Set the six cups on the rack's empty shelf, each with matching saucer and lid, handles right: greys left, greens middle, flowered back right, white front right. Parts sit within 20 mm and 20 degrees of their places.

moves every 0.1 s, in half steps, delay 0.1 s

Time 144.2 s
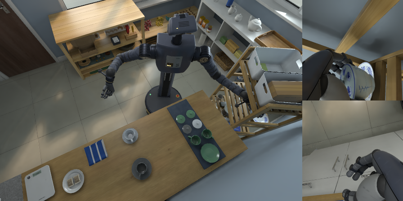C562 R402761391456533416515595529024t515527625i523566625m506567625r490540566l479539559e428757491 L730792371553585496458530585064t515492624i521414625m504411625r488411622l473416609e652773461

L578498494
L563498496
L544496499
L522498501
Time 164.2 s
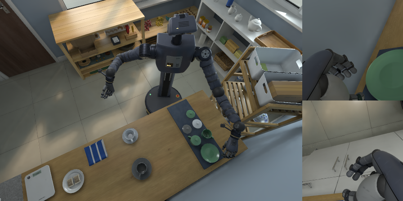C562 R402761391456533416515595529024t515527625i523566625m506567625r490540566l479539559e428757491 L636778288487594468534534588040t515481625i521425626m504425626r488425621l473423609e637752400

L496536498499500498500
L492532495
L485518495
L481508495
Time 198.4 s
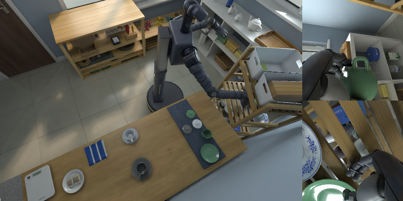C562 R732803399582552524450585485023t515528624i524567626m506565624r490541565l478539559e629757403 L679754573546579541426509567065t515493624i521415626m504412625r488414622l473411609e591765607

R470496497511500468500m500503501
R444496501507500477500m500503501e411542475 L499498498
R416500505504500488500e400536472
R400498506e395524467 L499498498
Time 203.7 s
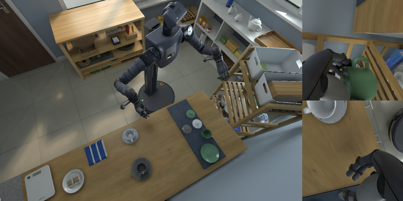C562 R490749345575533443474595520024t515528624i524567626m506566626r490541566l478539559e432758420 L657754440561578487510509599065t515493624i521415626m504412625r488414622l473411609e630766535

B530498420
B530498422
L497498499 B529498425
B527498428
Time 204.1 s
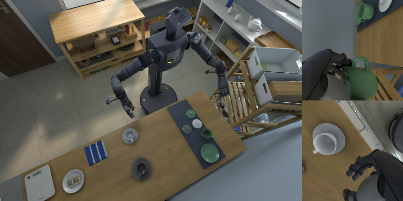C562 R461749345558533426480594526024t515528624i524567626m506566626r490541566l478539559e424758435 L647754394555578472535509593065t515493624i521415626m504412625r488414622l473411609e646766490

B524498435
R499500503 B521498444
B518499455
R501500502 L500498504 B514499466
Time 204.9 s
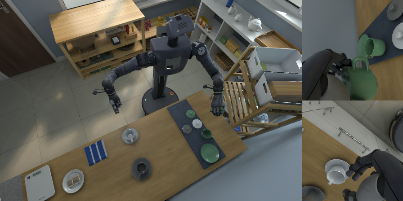C562 R437749353540533415486595529024t515528624i524567626m506566626r490541566l478539559e420758448 L629754360548578461555509583065t515493624i521415626m503412625r488414622l473411609e649765453

L501498502
hold
hold
hold
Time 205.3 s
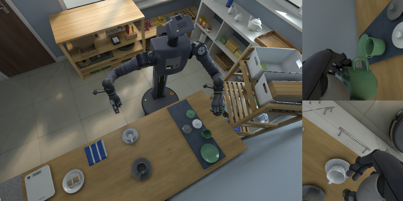C562 R437749352541532415486595529024t515528624i524567626m506566626r490541566l478539559e420758448 L629754361548578460554509583065t515493624i521415626m503412625r488414622l473411609e649765454

hold
L513512513500496500500 B500500500
L530526526500490500500
L548538539497482499500
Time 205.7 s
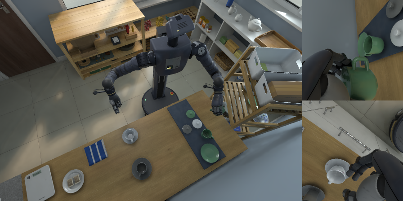C562 R437749352541532415486595529024t515528624i524567626m506566626r490541566l478539559e420758448 L631756363549578462552509585065t515493624i521415626m503412625r488414622l473411609e649766456

L562542546497472499500
L568540549499466498500
L566534546499464498500
L562528544497464499500
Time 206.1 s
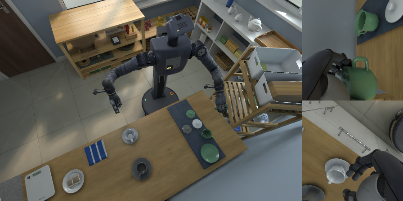C562 R437749353541532415486595529024t515528624i524567626m506566626r490541566l478539559e420758448 L645765373557578472533510594065t515493624i521415626m503412625r488414622l473411609e650768471

L558524544497462499500e479516541
L556522545499462498500e476518534
L555520546499462498500
L549518549499462498500
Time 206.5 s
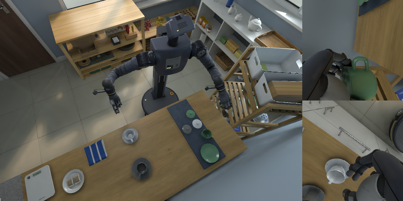C562 R437749352541532415486595529024t515528624i524567626m506566626r490541566l478539559e420758448 L659771384562577488505512599065t515493624i521415626m503412625r488414622l473411609e646771482

L543516551499462498500
L539514551497462499500
L539514551497464499500
L540514553500464500500
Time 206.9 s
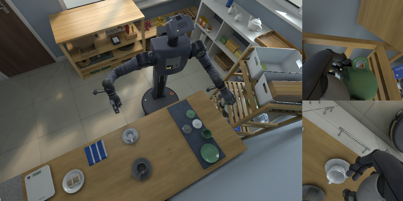C562 R437749352541532415486595529024t515528624i524567626m506566626r490541566l478539559e420758448 L670775397564577506473514595065t515493624i521415626m503412625r488414622l473411609e639775489

L538514554500462500500
L532514555499462498500
L523514556499462498500
L517512558497464499500
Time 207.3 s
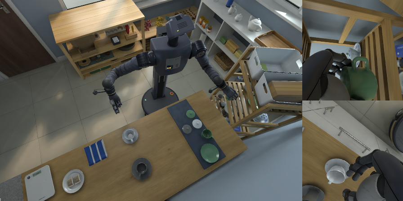C562 R437749352541532415486595529024t515528624i524567626m506566626r490541566l478539559e420758448 L677778409560577522450515585065t515493624i521415626m503412625r488414622l473411609e636777491

L515512559497464499500
L513512558499462498500
L513512558499462498500t498479498m500506500
L514512560500462500500
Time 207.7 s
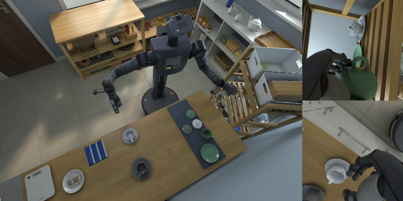C562 R437749353541532415486595529024t515528624i524567626m506566626r490541566l478539559e420758448 L680781422552577536428517568065t515493624i521415626m503412625r488414622l473411609e630779494

L514510557500464500500e488504507
L510508546497472499500e493502507
L507506534499480498500e492504505
L503502517
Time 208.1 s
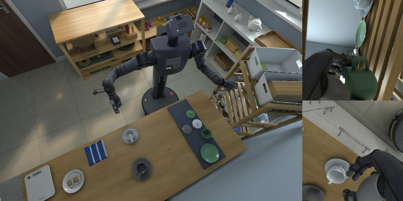C562 R437749353541532415486595529024t515528624i524567626m506566626r490541566l478539559e420758448 L682784435541578547413518547065t514493624i521415626m503412626r488414622l473411609e625781496

L502500503500496500500
L500498500
hold
hold
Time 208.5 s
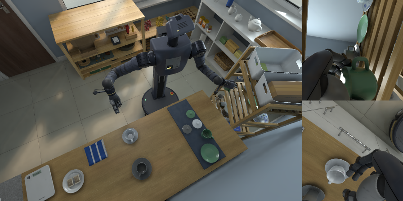C562 R437749352541532415486595529024t515528624i524567626m506566626r490541566l478539559e420758448 L682784436540578548412518545065t514493624i521415626m503412626r488414622l473411609e625781495

hold
L520504490
L546512479
L572518467
L588522460500502500500
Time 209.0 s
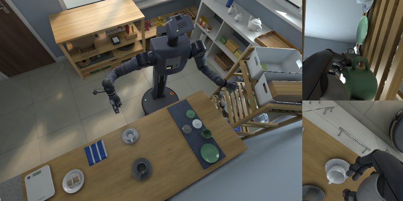C562 R437749353541532415486595529024t515528624i524567626m506566626r490541566l478539559e420758448 L691786431540578548412517545065t514493624i521415626m503412626r488414622l473411609e629781491

L595524455
L595522455
L593516456500500500500
L590510459e545474451
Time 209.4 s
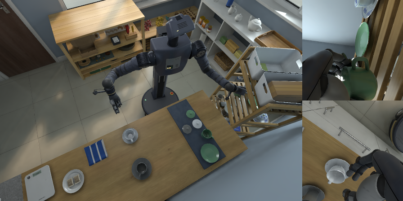C562 R437749352541532415486595529024t515528624i524567626m506566626r490541566l478539559e420758448 L710791423540578549412517545065t514493624i521415626m503412626r488414622l473411609e635778483

L585504462
L583498463499502498500
L581496464t500479498
L581496464
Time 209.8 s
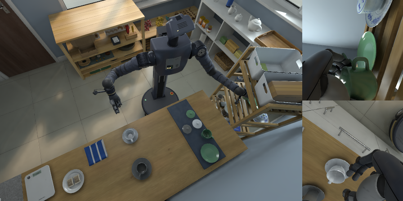C562 R437749352541532415486595529024t515528624i524567626m506566626r490541566l478539559e420758448 L729792415540577549412517545065t514493624i521415626m503412626r488414622l473411609e645772471

L582496461
L578496463
L565496472
L544496480
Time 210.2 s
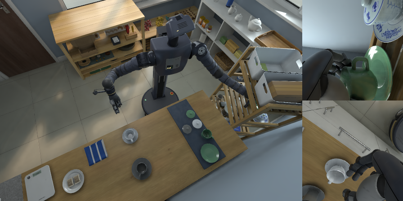C562 R437749352541532415486595529024t515528624i524567626m506566626r490541566l478539559e420758448 L748792406540577549412516545065t515493624i521415626m503412626r488414622l473411609e653761454

L521496489
hold
hold
L500496500
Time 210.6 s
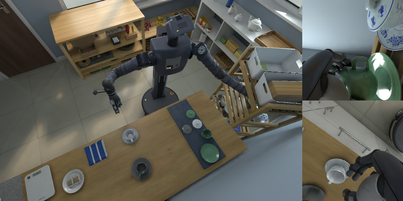C562 R437749352541532415486595529024t515528624i524567626m506566626r490541566l478539559e420758448 L751792405540577549413517546065t515493624i521415626m503412626r488414622l473411609e654758451

L502498499
L503506498502500503500
L502516496503500508500
L502522496504500510500
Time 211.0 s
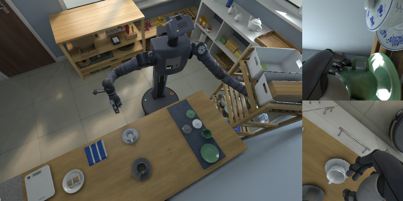C562 R437749352541532415486595529024t515528624i524567626m506566626r490541566l478539559e420758448 L752794405538578549412514546065t515493624i521415626m503412626r488414622l473411609e655757449

L504526495505500508500
L502520496503500505500
L499512498
hold
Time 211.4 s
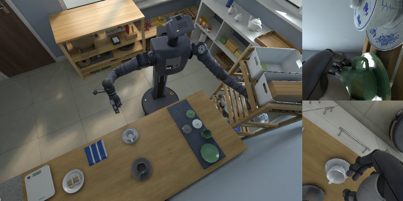C562 R437749352541532415486595529024t515528624i524567626m506566626r490541566l478539559e420758448 L752798404535578551412509546065t515493624i521415626m503412626r488414622l473411609e655754446

hold
hold
hold
L500502500501500502500t500489500i500506500m501503500r500502500
Lt501500500i500501500m500501500r500501500l500499500
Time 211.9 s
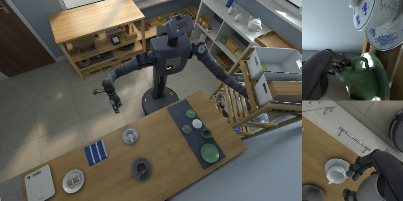C562 R437749352541532415486595529024t515528624i524567626m506566626r490541566l478539559e420758448 L752799404535578551412509546065t514493624i521415626m503412626r488414622l473411609e655754445

Lt500502500i500498500m500498500r500498500
Lt500502500i500497500m500497500r500497500l500497499
Lt500503500i500496500m500496500r500495500l500496499
Lt500507500i500492500m500492500r500491500l500493497
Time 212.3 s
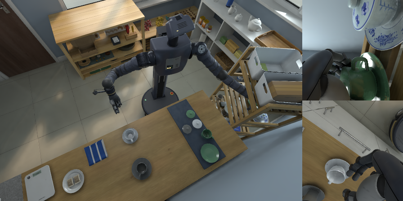C562 R437749352541532415486595529024t515528624i524567626m506566626r490541566l478539559e420758448 L752799404534578552412509546070t515496624i521413626m504410626r487412622l473410609e655754445

Lt500510500i500489500m500491500r500489500l499492497
Lt500507500
hold
Ll500497498
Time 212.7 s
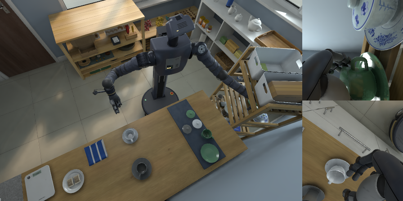C562 R437749352541532415486595529024t515528624i524567626m506566626r490541566l478539559e420758448 L752799404534578552412509546090t514506624i521401626m504401626r487401622l472403606e655754445

hold
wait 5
L498498497
L494494490499500498500
L489488479496500493500
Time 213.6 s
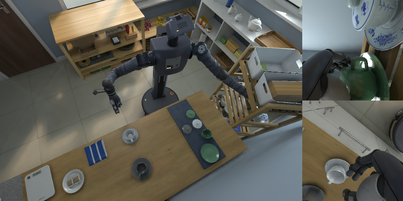C562 R437749352541532415486595529024t515528624i524567626m506566626r490541566l478539559e420758448 L752799404534578552412509546091t514506624i521400626m504400626r487400622l473404606e655754445

L481480469492500486500
L467476469490500480500
L449480475490500480500
L428488486494500487500
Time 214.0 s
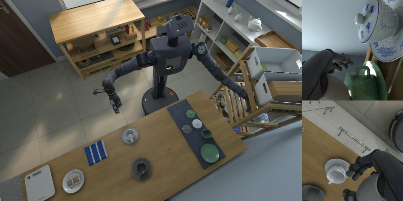C562 R437749352541532415486595529024t515528624i524567626m506566626r490541566l478539559e420758448 L748795398542577547413520545091t514506624i521400626m504400626r487400622l473404606e652759446

L410496499
L400500506
L397502508
L397500508
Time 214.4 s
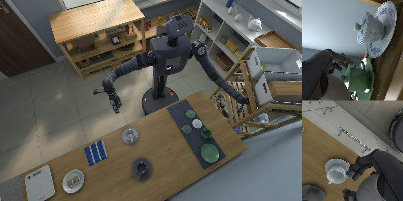C562 R437749352541532415486595529024t515528624i524567626m506566626r490541566l478539559e420758448 L729793396547576545415526545091t514506624i521400626m504400626r487400622l473404606e644770455

L397496508e464532529
L398488507e466526526
L399480508
L398476507
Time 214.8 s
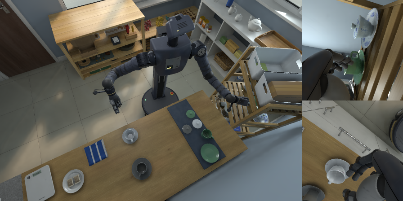C562 R437749352541532415486595529024t515528624i524567626m506566626r490541566l478539559e420758448 L706792398547576545415526545091t515506624i521400626m504400626r487400622l473404606e636778462

L400474506
L412476505
L432482504
L459490502
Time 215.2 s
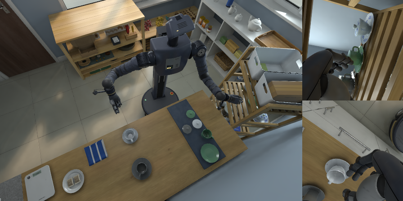C562 R437749352541532415486595529024t515528624i524567626m506566626r490541566l478539559e420758448 L684786400547576545415526545091t515506624i521400626m504400626r487400622l473404606e628782464

L484496501
hold
L502500499500500500500
hold
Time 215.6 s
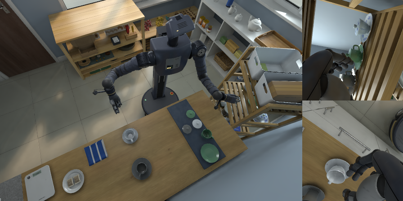C562 R437749352541532415486595529024t515528624i524567626m506566626r490541566l478539559e420758448 L679785400547576545414526545091t515506624i521400626m504400626r487400622l473404606e626783463

L497498495501504502500t500492500i500507500m500508500r500508500l499508503
L489494483502510503500t500488500i500511500m500511500r500511500l499512503
L479492470501520506500t500489500m500511500r500511500l499513502
L471494457504528510500t500490500i500509500m500512500r500511500l500508499e506496491
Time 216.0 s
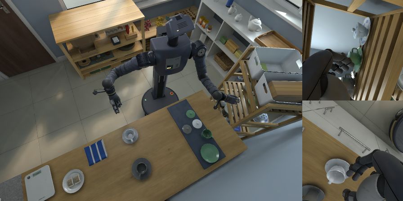C562 R437749352541532415486595529024t515528624i524567626m506566626r490541566l478539559e420758448 L677784396548577542418523552070t515495625i521410626m504410626r487410622l473417611e626783462

L466496448506534513500t500489500i500510500m500512500r500512500
L465496447506536513500t500490500i500510500m500512500r500512500
L466496448504536514500t500491500i500510500m500506500r500505500l500502500
L466494448504534514500t500497500i500505500m500504500r500504500
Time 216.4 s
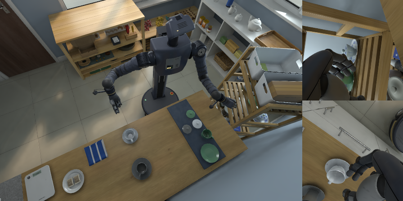C562 R437749352541532415486595529024t515528624i524567626m506566626r490541566l478539559e420758448 L669783384551580532433513573045t515484625i521422626m504424626r487423622l473422609e626782458

L466496448506534513500t500497500i500503500
L466496448506536513500t501497499i500504499m500502499
L466496448506536513500t500499500i500501500m500500499
L466496448503534512500
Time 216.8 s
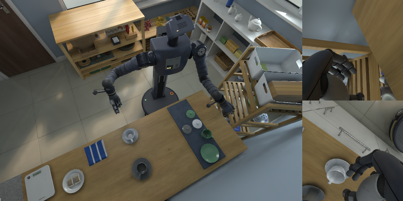C562 R437749352541532415486595529024t515528624i524567626m506566626r490541566l478539559e420758448 L662782374550583524451505587039t515480624i521427625m504426625r487425622l473423609e627781454

L463496452504534514500i500499500
L456494456506536513500
L449490463506536513500
L443490469504534514500
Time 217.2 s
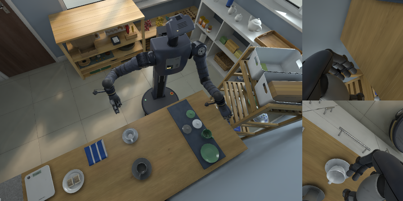C562 R437749352541532415486595529024t515528624i524567626m506566626r490541566l478539559e420758448 L653781363547587514476497597040t515481625i521426625m504425625r487425622l473423609e627778448

L443490472504534514500
L441492473506534513500
L441490473506534513500
L441490473504534514500
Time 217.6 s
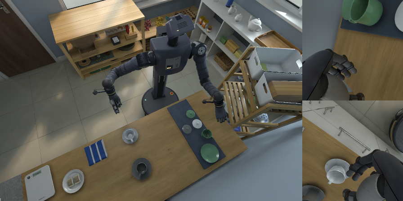C562 R437749353541532415486595529024t515528624i524567626m506566626r490541566l478539559e420758448 L639779356540591506503492600040t515481625i521426625m504425625r487425622l473423609e626777443

L443490472504536514500
L441492473506536513500
L439492477506534513500
L439490481506534513500
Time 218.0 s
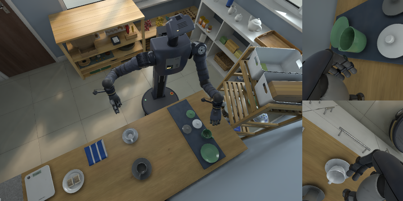C562 R437749352541532415486595529024t515528624i524567626m506566626r490541566l478539559e420758448 L626778350532595500531490594040t515481625i521426625m504425625r487425622l473423609e624774436

L438490487506534513500e511482477
L437490490507534515500e513480480
L440490490505534516500e497484476
L437490490504536514500e501482476
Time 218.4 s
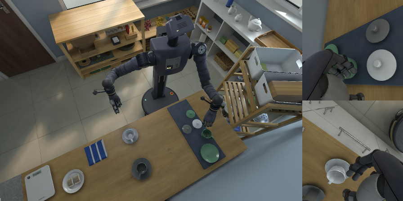C562 R437749352541532415486595529024t515528624i524567626m506566626r490541566l478539559e420758448 L610775346520598497559490580040t515481625i521426625m504425625r487425622l473423609e624770429

L435492491506536513500e506478475
L436496488506534513500e508474474
L435502486506534513500e502476473
L435506486506534513500e501474471
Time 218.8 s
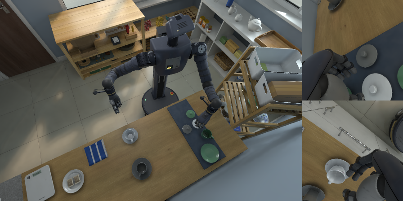C562 R437749352541532415486595529024t515528624i524567626m506566626r490541566l478539559e420758448 L595774344510599497579494561040t515481625i521426625m504425625r487425622l473423609e625764423

L435512479506530513500e500470469
L438522468505526511500e493468466
L447526464503520508500e479476466
L459522469501512506500
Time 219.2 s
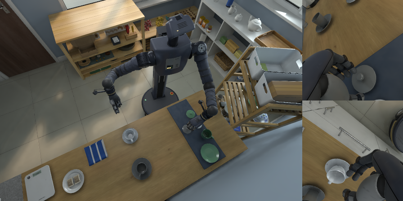C562 R437749352541532415486595529024t515528624i524567626m506566626r490541566l478539559e420758448 L581779337502600500590498543040t515481625i521426625m504425625r487425622l473423609e623758415

L476516480500506504500
L490506492
hold
hold
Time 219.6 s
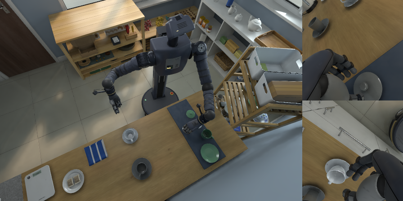C562 R437749352541532415486595529024t515528624i524567626m506566626r490541566l478539559e420758448 L577781335500600500591500541040t515481625i521426625m504425625r487425622l473423609e620757413

hold
L500510500
L500522500500502500500
L501534502
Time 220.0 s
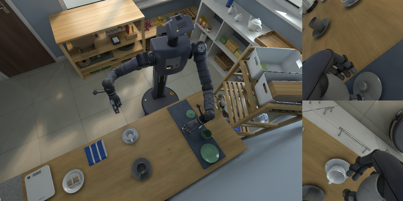C562 R437749352541532415486595529024t515528624i524567626m506566626r490541566l478539559e420758448 L577783335500600500592500540040t515481625i521426625m504425625r487425622l473423609e620758414

L501538502
L501534502
L501526502498500501500
hold
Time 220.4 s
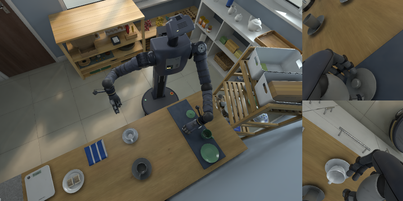C562 R437749352541532415486595529024t515528624i524567626m506566626r490541566l478539559e420758448 L577790335500600500592500540040t515481625i521426625m504425625r487425622l473423609e619760415

L500504500
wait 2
Lt500495500i500504500m500503501r500505500l500504500
Lt500494500i500505500m500504501r500506500l500505500
Lt500494500i500505500m500505500r500506500l500505500
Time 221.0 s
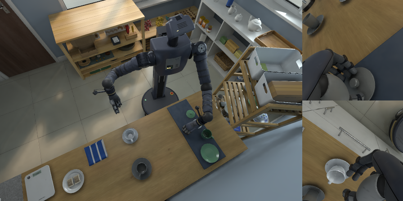C562 R437749352541532415486595529024t515528624i524567626m506566626r490541566l478539559e420758448 L577791335500600499592500540036t515479625i521428625m504427625r487428622l473425609e619761416

Lt500495500i500505500m500506500r500506500l500505500
Lt500495500i500505500m500506500r500506500l500505500
Lt500495500i500505500m500505500r500506500l500505500
Lt500494500i500505500m500506500r500506500l500505500
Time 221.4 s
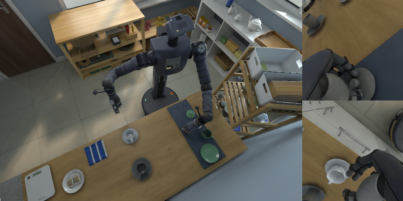C562 R437749352541532415486595529024t515528624i524567626m506566626r490541566l478539559e420758448 L577791335500600499592501540026t515474625i521434626m504432626r487435622l473431609e619760416

Lt500494500i500505500m500506500r500506500l500505500
Lt500494500i500506500m500506500r500506500l500505500
L500502500t500493500i500506500m500506500r500506500l500505500
Lt500495499i500500499m500506499r500506500l500505500
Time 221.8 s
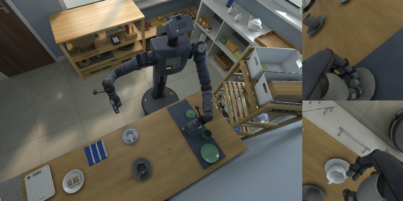C562 R437749353541532415486595529024t515528624i524567626m506566626r490541566l478539559e420758448 L577790335500600499592500540014t515468625i521439626m504440626r487443622l473438609e619760416

Lt500494498i500504499m500501499r500503500l500506500
Lt501488496i499506498m501502499
Lt501483494i499509497m501503498
Li499509497
